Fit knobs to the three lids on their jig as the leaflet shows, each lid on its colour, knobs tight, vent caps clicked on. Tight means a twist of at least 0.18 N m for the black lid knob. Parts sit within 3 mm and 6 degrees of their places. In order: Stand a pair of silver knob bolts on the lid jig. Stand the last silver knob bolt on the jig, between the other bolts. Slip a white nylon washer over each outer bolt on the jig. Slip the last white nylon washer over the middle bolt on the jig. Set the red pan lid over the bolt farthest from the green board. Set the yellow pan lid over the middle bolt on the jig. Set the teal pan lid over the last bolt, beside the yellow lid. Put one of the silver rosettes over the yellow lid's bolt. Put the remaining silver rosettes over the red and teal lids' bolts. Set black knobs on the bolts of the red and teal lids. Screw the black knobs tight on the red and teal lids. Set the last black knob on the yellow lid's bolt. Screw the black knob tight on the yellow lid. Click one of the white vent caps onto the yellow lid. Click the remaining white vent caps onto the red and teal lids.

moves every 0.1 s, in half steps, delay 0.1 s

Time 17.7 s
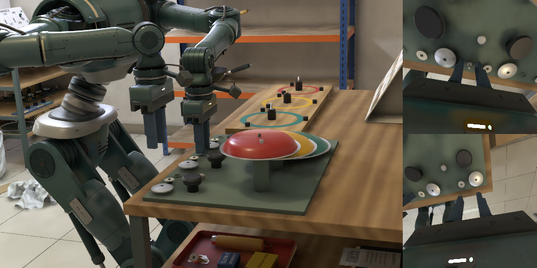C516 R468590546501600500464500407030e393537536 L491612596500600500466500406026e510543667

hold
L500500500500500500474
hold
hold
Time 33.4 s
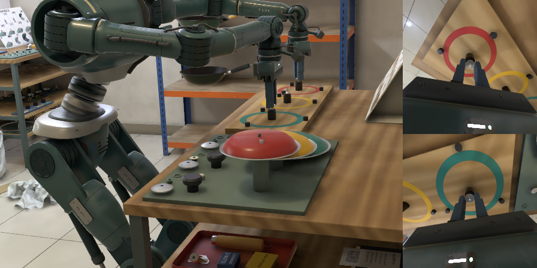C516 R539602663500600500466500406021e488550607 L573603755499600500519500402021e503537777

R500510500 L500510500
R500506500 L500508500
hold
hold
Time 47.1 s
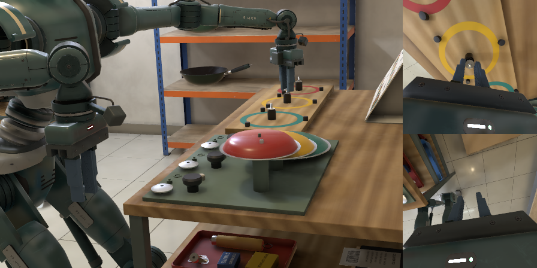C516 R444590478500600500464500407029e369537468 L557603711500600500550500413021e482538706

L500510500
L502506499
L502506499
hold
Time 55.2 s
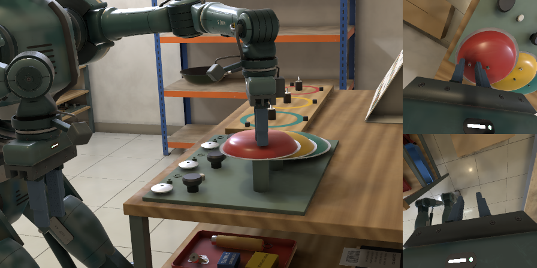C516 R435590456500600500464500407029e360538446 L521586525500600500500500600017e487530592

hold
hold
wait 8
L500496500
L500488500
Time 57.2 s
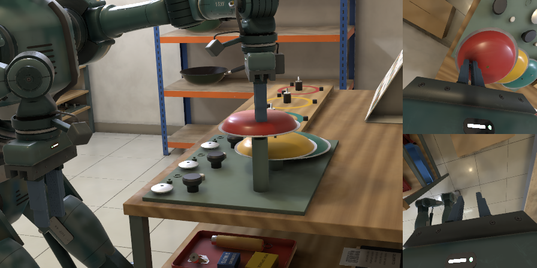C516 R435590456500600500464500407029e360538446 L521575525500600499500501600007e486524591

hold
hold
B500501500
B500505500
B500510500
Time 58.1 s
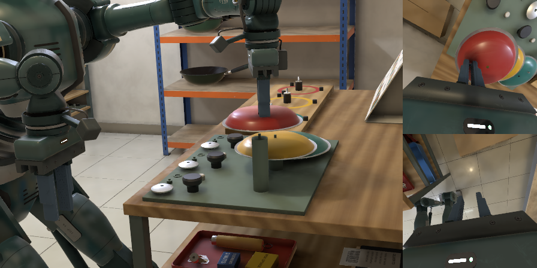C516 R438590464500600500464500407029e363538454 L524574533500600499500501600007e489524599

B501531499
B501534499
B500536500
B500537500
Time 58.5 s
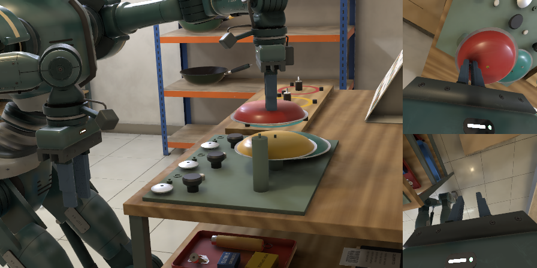C516 R443590477500600500464500407029e368538467 L529575546500600499500501600007e494524613

B500537500
B501537499
B501536499
B500534500
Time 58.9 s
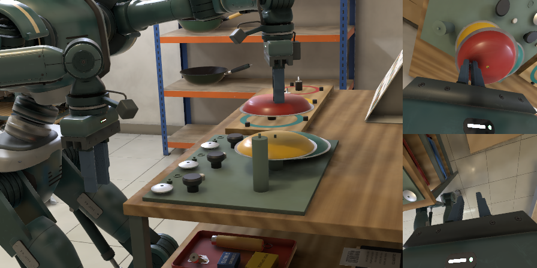C516 R448590492500600500464500407029e374538482 L535574560500600499500501600007e500524627

B500531500
B500528500
B500525499
B500521500
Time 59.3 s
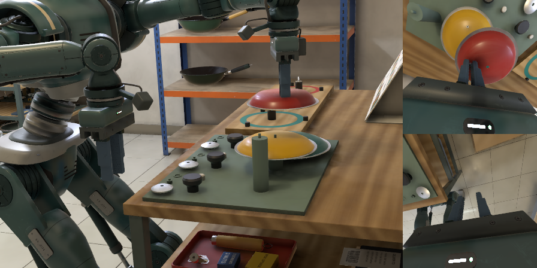C516 R453590504500600500464500407029e378538494 L539575572500600499500501600007e504524639

B500516500
B500511500
B500506500
hold
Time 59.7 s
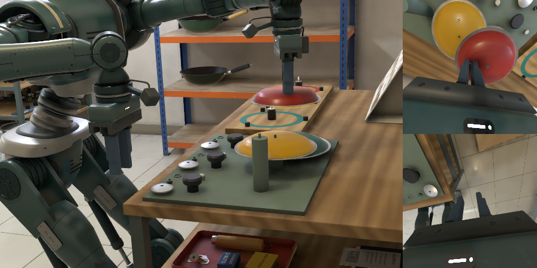C516 R455590509500600500464500407029e380538499 L541574577500600499500501600007e506524644

hold
hold
hold
hold
L500494508500502500500
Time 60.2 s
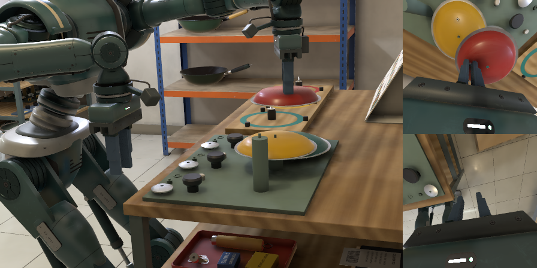C516 R455590508500600500464500407029e380538499 L541574577500600499500501600007e506524644

L501492518500506500500
L505492536500510500500
L505494553500516500500
L509498570500522500500
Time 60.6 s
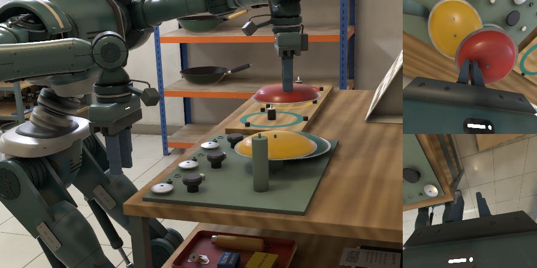C516 R455590508500600500464500407029e380538499 L542573582501600499506501600007e510523653

L511502584501526502500
L514504602502530501500
L514506615502534499500
L512508617500536500500
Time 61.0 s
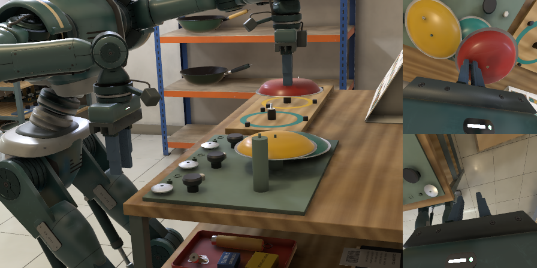C516 R455590508500600500464500407029e380538499 L544574602500600499527501596007e516523675

L512510617501536502500
L515512619502536501500
L514512617502534499500
L515512619502536499500
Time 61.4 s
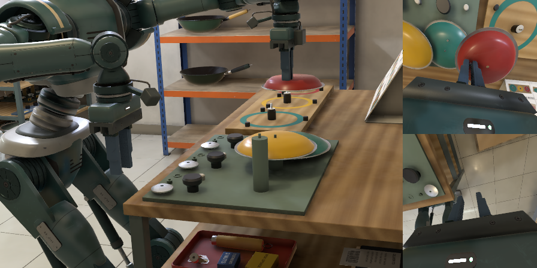C516 R455590508500600500464500407029e380538499 L547576627500600499551501586007e514526698

L514510615502536501500
L514510615501536502500
L514510617500536500500e461508585
L515510619502536499500e458504577
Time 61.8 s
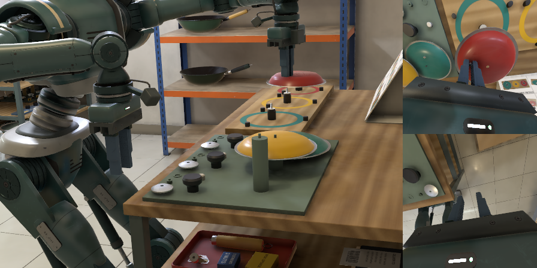C516 R455590508500600500464500407029e380538499 L550579652499600499572501569007e508528717

L514510615502534499500
L514510617502536499500
L515512619500536500500
L514510617500536500500
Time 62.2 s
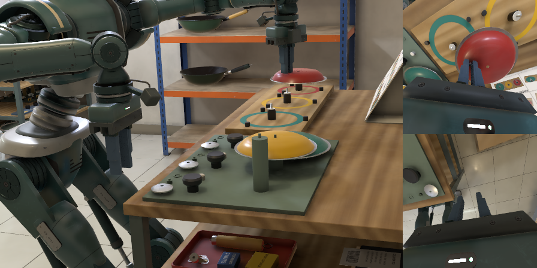C516 R455590508500600500464500407029e380538499 L553581678500600500588501548007e498531731

L515512619502536499500
L514510617502536499500
L514510617502536499500
L514510617499536498500
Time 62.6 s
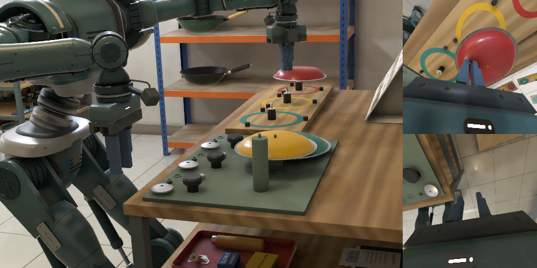C516 R455590508500600500464500407029e380538499 L556584703499600500597501523007e490533740

L514512617499536498500
L516512616502536499500
L516510616502536499500
L514510617501538498500
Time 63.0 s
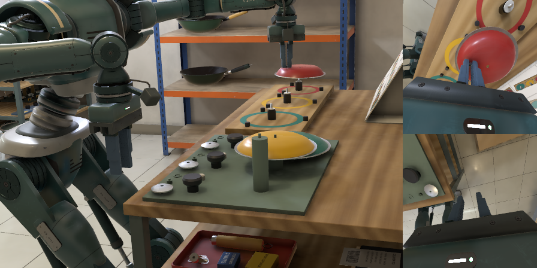C516 R455590508500600500464500407029e380538499 L559587728499600500600501496007e486535743

L514512615501536498500
L514516602501532498500e514496490
L513522584502528499500
L509532552502518499500
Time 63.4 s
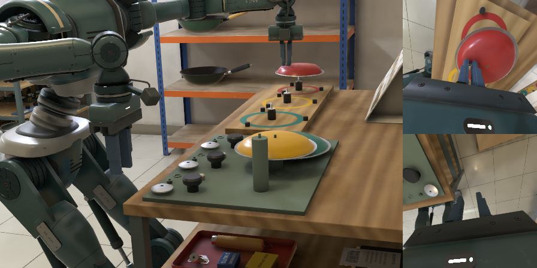C516 R455590508500600500464500407029e380537499 L562590752500600500596500472007e488535741

L506540525500508500500
L503534510499504498500
L501522502
L499510498
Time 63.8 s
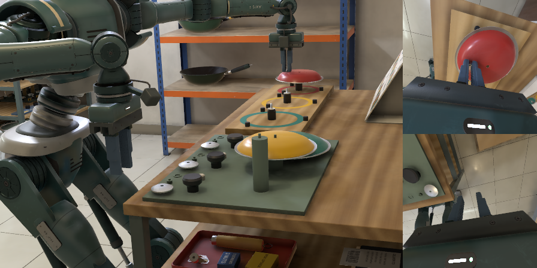C516 R455590508500600500464500407029e380537499 L563597758500600500594500466007e490537740

hold
hold
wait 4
L501500502500502500500
L499500504500504500500
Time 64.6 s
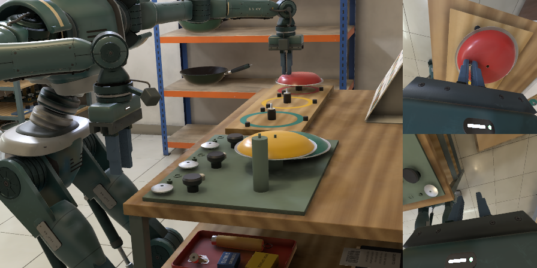C516 R455590508500600500464500407029e380537499 L562598757500600500594500465007e490537740

L497500505500504500500
L497502505500504500500
L499506502
L502510499
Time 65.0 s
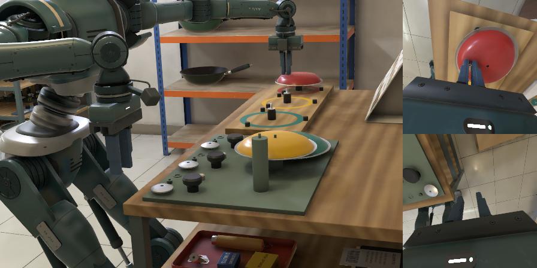C516 R455590508500600500464500407029e380537499 L562598759500600500593500463007e490537740

L502512499
L500514500
L498514501
L500512500
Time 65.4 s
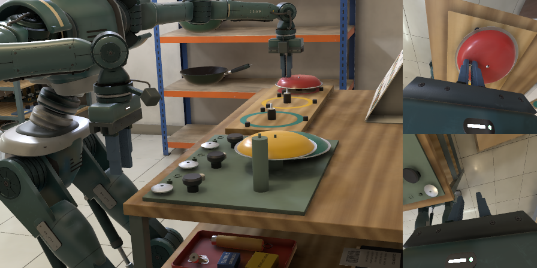C516 R455590508500600500464500407029e380537499 L562601758499600500593501463007e490538740

L500508500
L500506500
hold
L500502500
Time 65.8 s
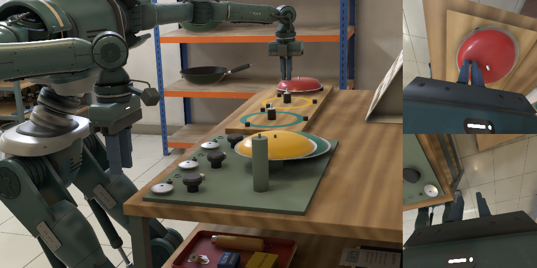C516 R455590508500600500464500407029e380537499 L562603758500600500593500463007e490538740

hold
hold
L500502500500500500513
hold
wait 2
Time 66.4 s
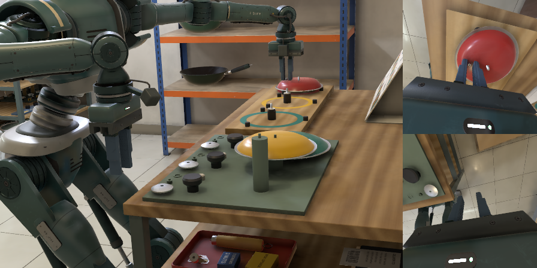C516 R455590508500600500464500407029e380537499 L562603758500600500593500463020e490538740

hold
hold
L498496499
L498482494
L496468480500498500500
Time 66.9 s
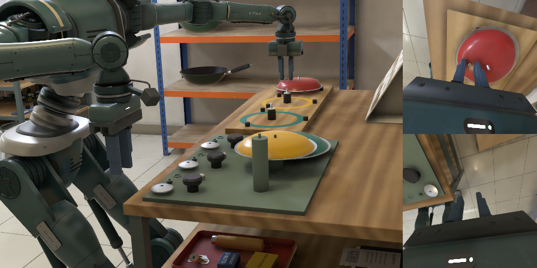C516 R455590508500600500464500407029e380537499 L562602758500600500593500463020e490538740

L491460457500496500500
L485462429500494500500
L479468404500492500500
L476476384500492500504
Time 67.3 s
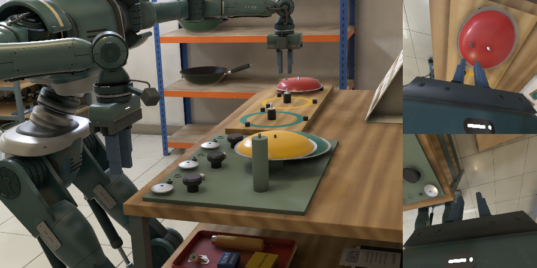C516 R455590508500600500464500407029e380537499 L559594744500600500594500467020e484536745

L473482375500490500500
L472490371499490502500
L471494369499490502500
Re500502500 L471496369498488501500e523492485
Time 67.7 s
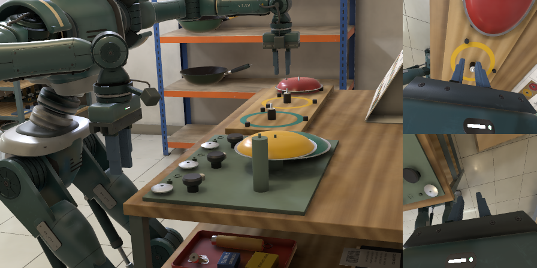C516 R455590508500600500464500407029e380537499 L553591717500600501596500473024e484536745

L472496366498488501500e530490476
L473496368498490501500e539494470
L472496371498490501500e545494461
L472496371500490500500e549490454
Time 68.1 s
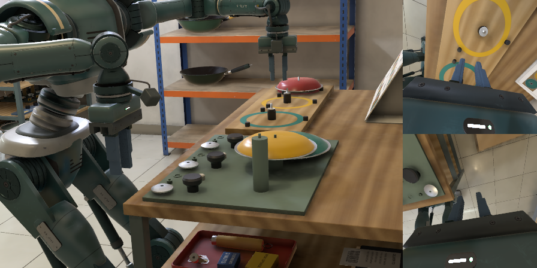C516 R455590508500600500464500407029e380538499 L547590689500600500598500481024e492534739

L471496369500490500500
L473496370498490501500
L472496371499488502500
L472494373498488501500
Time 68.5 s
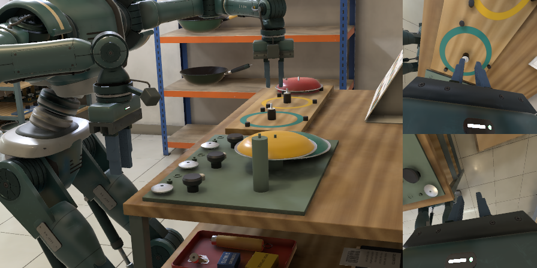C516 R455590508500600500464500407029e380538499 L541589660500600501599500489024e504532725

L473494370500490500500
L473496368500490500500e547488400
L471496369498490501500
L472496371498490501500
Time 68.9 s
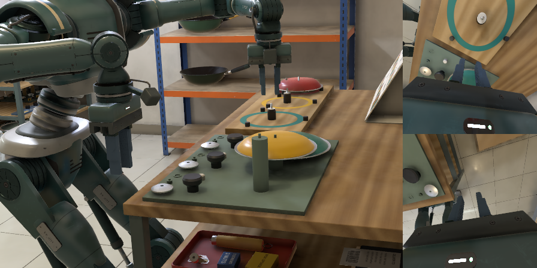C516 R455590508500600500464500407029e380538499 L535588632500600500600500497024e513530704

L472496373500490500500
L474494372500490500500
L472494371498490499500
L472496373498488499500
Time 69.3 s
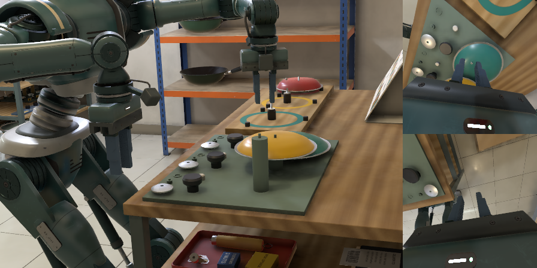C516 R455590508500600500464500407029e380538499 L529587605500600501600500505024e517530678

L473498370500488500500
L474498372500490500500
L474500380498492499500
L478504398498492499500
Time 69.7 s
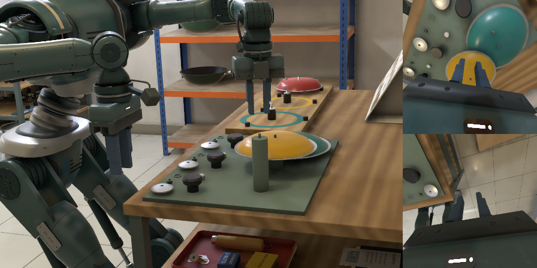C516 R455590508500600500464500407029e380538499 L523587578499600501599500513024e511531651

L485508421499494498500
L492510446499496498500
L497510468
L499508484
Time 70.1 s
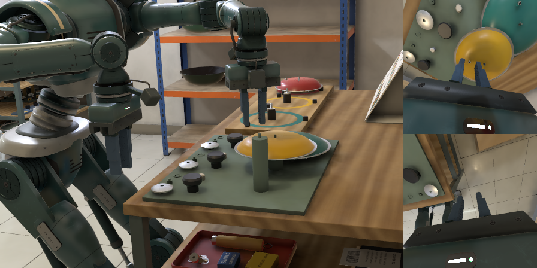C516 R455590508500600500464500407029e380538499 L520589565500600501599500516024e503532637

hold
hold
hold
hold
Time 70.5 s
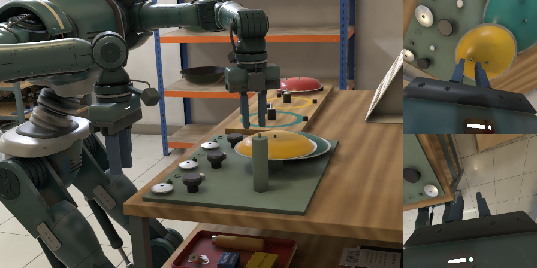C516 R455590508500600500464500407029e380538499 L520589564500600500599500516024e503533637

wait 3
L502506499500498500500
L504514499
L506524498500498500500
L504528499500498500500
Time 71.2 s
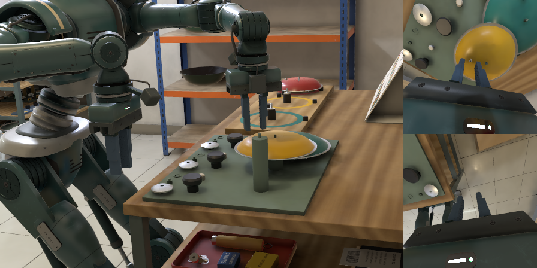C516 R455590508500600500464500407029e380538499 L521592564500600500598500517024e503534636

L502526499
L502520499
L500512500
L500506500
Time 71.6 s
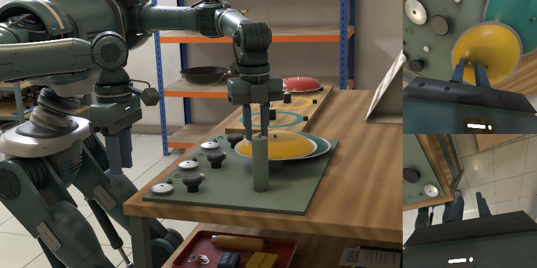C516 R455590508500600500464500407029e380538499 L522596564500600500598500518024e503536636

hold
L500502500501500502476
hold
hold
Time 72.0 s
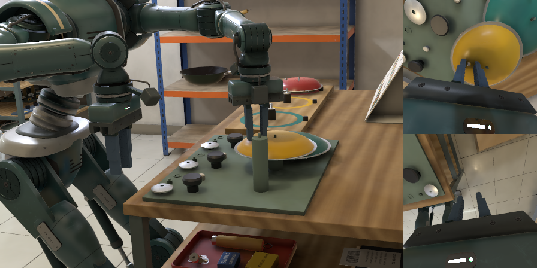C516 R455590508500600500464500407029e380538499 L522596564500600500598500518012e502536636

hold
hold
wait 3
L500494500
L500482500
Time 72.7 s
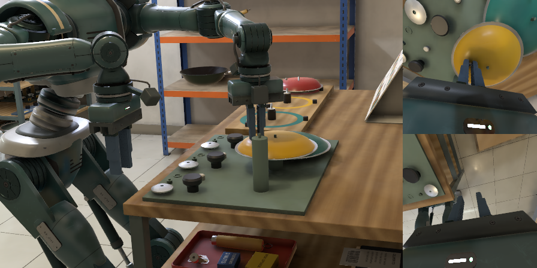C516 R455590508500600500464500407029e380538499 L522596564500600500598500518007e502536636

L501462502
L500446506499500498500
L504440526499502498500
L509444552500504500500
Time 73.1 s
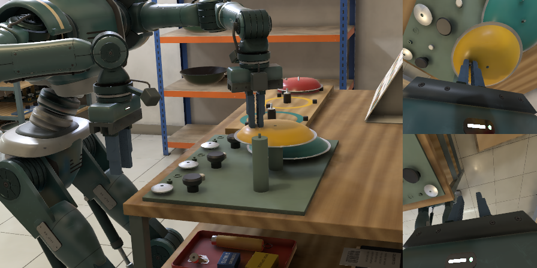C516 R455590508500600500464500407029e380538499 L522586566500600500599500517007e504531639

L517464583500508500500
L519486605500510500500
L520498615500512500500
L519498618502512499500e529492617
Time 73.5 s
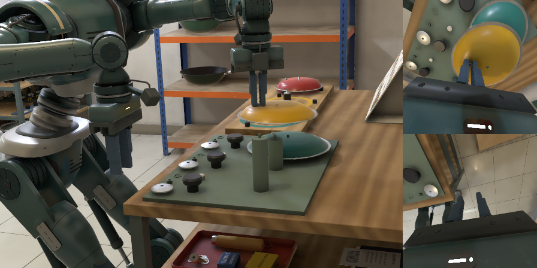C516 R455590508500600500464500407029e380538499 L526582586500600499599500510007e514528661

L519498618502512499500e518492616
L519500618502512501500e509494612
L521502619501512502500
L521500619500512500500
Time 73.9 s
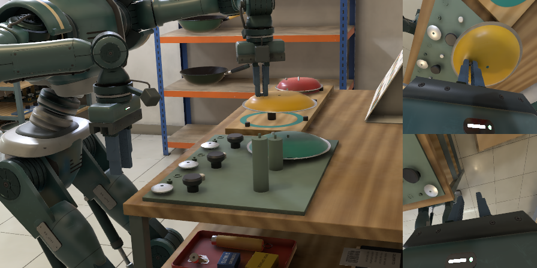C516 R455590508500600500464500407029e380538499 L530582612500600500600500502007e516527685

L519500618502512499500
L519498618502512499500
L520498615500512500500
L521500619500512500500
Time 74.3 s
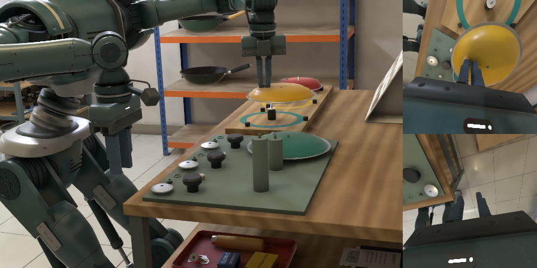C516 R455590508500600500464500407029e380538499 L534581636500600499600500493007e512529708

L519500620502512499500
L520500615502512499500
L519500613500512500500
L518500616500512500500e446504571
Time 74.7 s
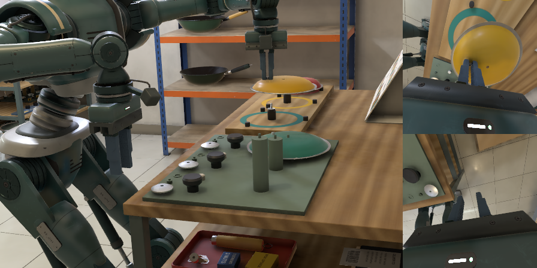C516 R455590508500600500464500407029e380538499 L538582662500600499599500483007e502531727

L518498616502512499500e444502565
L520498615502510499500
L521500617502510499500
L521500617500512500500
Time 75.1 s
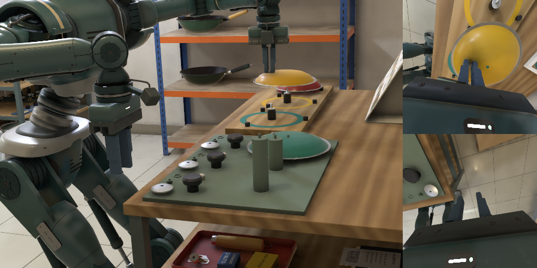C516 R455590508500600500464500407029e380538499 L542582687500600500597500475007e490533740

L519504613500512500500
L519516611500512500500
L514536590502510499500
L511550564501506498500
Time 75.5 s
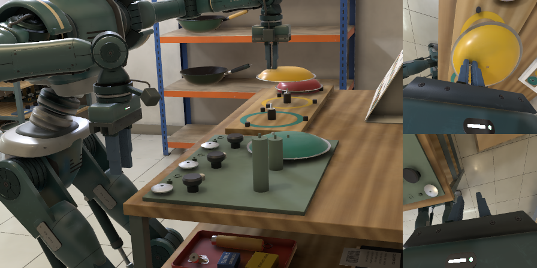C516 R455590509500600500464500407029e380538499 L546586710499600500594501467007e481535747

L506556534
L504550513
L503536503
L500522500
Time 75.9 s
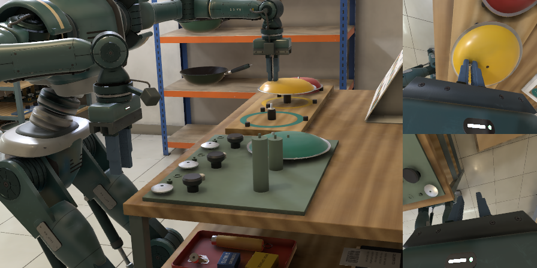C516 R455590508500600500464500407029e380538499 L547596715500600500594500466007e480536748

L499510498
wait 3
L500498500
hold
hold
L500500500
L500500500500502500500
